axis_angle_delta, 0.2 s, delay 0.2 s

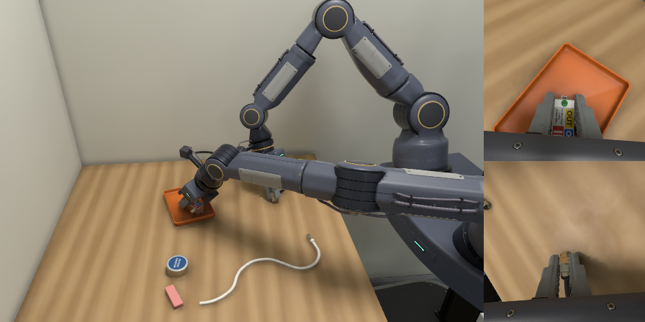R 452 -217 22, -14 44 -89, 66 -62 -42, 11. L 687 -243 23, 39 -47 -79, -77 -64 0, 24. Camera 729 657 723, -18 -82 -54, -98 22 -1

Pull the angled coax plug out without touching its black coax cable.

right position: 0.0 0.1 0.0; gripper: 0.0
left position: 0.0 0.0 -0.1; rotation: -0.03 0.96 0.26 0.2; gripper: 0.1
